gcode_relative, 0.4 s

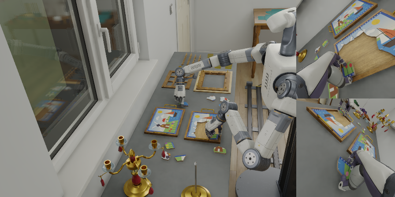R 586 -321 3, 0 0 -100, -1 100 0, 27, tips 16 18 107, 16 76 108, 6 44 65, -10 41 57, -21 40 52. L 386 50 27, -16 1 -99, -99 4 17, 25, tips 16 -20 124, 15 -74 126, 6 -45 63, -10 -43 56, -22 -42 51. Base. Camera 473 1370 1126, 17 -83 -53, -98 -15 -9

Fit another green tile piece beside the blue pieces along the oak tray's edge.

T1 G91 G1 X0.0 Y0.0 Z0.0 A0.0 B0.0 C0.0 S12.0
T1 M100 (thumb) 0.0 2.0 -1.0
T1 M100 (index) 0.9 -2.0 -1.0
T2 G91 G1 X0.0 Y0.0 Z0.0 A0.0 B0.0 C0.0 S32.2
T2 M100 (thumb) 0.0 10.9 1.0
T2 M100 (index) 0.7 -11.3 1.1
